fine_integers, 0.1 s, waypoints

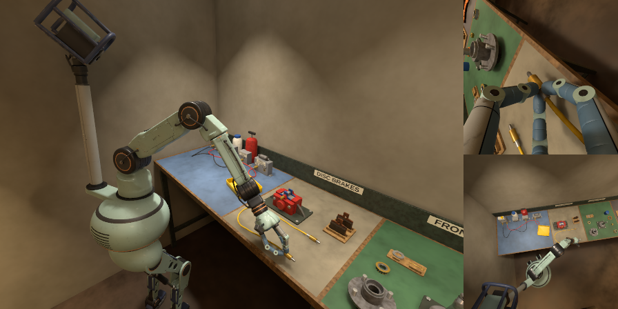R -21 -698 903, -29 -69 -66, 27 60 -75, 7, tips 0 -12 143, 10 4 144, -11 4 144. Base. Camera -609 -787 1534, 82 41 -41, 45 -89 0
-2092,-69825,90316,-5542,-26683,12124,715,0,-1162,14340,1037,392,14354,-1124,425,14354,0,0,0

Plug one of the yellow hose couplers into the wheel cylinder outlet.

-1477,-69487,91455,-5510,-26617,12118,0,0,-527,13995,-513,-158,13404,467,-133,13405,33,-15,0
